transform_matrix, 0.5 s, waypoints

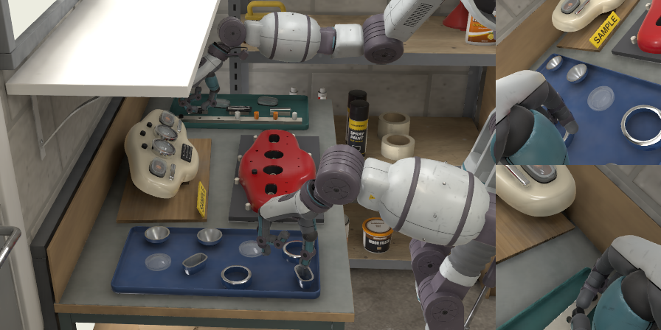R 722 -368 37, 0 0 -100, 90 43 0, 0, tips 24 43 133, 27 72 135, 9 55 83. L 457 386 68, 0 0 -100, -90 43 0, 41, tips 22 -16 153, 21 -100 155, 8 -54 93. Base. Camera 451 1592 925, 6 -88 -48, -100 -6 -1
right matrix: -0.426 0.905 -0.002 0.722 0.905 0.426 -0.002 -0.368 -0.001 -0.003 -1.000 0.037; gripper: 0.000; thumb: 0.024 0.043 0.133; index: 0.027 0.072 0.135; middle: 0.009 0.055 0.083
left matrix: -0.427 -0.904 0.001 0.457 -0.904 0.427 0.004 0.386 -0.004 0.001 -1.000 0.068; gripper: 0.041; thumb: 0.022 -0.016 0.153; index: 0.021 -0.100 0.155; middle: 0.008 -0.054 0.093
base: 0.000 0.000 0.000

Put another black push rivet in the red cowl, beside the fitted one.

right matrix: -0.426 0.905 -0.004 0.719 0.905 0.426 -0.002 -0.366 0.000 -0.004 -1.000 0.045; thumb: 0.024 0.045 0.133; index: 0.027 0.070 0.134; middle: 0.009 0.055 0.085
left gripper: 0.042; thumb: 0.022 -0.015 0.153; middle: 0.008 -0.054 0.094
